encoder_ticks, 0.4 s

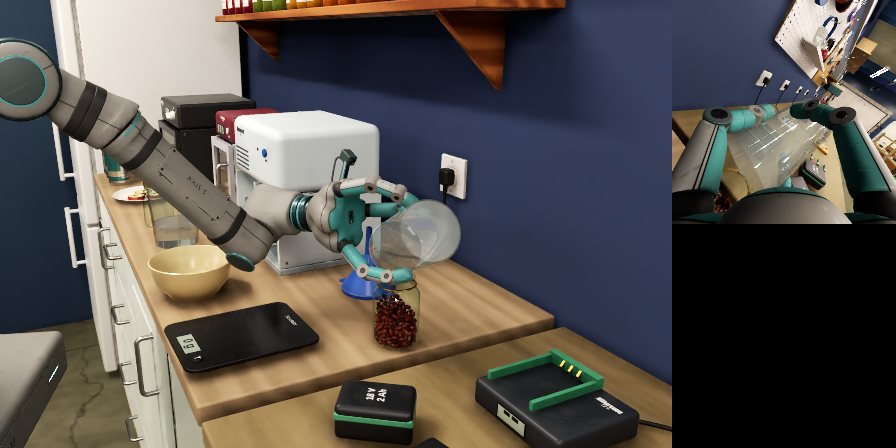R joints -22 4 49 84 -116 77 -132, 724 49 221, 76 -64 12, -65 -76 7, 70, tips 0 -26 176, 21 8 176, -75 44 178. Camera 498 -809 488, 12 95 -30, 99 -13 -1
1798,2095,2609,3006,730,2925,548,70,0,-26,176,21,8,176,-75,44,178

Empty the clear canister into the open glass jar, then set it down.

1806,2057,2591,3021,787,2851,561,55,0,-13,170,3,2,166,-43,25,178
